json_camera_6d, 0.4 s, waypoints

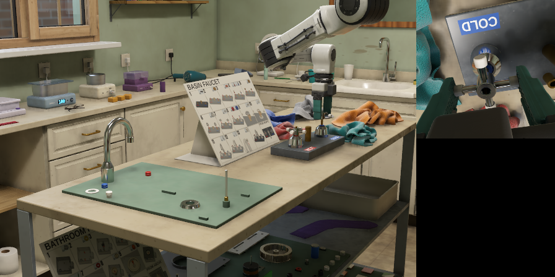R 427 -90 2210, 1 97 23, -59 19 -79, 71. Base. Camera 529, 0 -97 -23
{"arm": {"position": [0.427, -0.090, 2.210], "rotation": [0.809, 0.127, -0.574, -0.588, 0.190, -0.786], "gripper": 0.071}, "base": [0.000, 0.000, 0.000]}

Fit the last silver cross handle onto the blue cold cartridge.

{"arm": {"position": [0.427, -0.081, 2.213], "rotation": [0.809, 0.128, -0.574, -0.588, 0.191, -0.786], "gripper": 0.065}, "base": [0.000, 0.000, 0.000]}
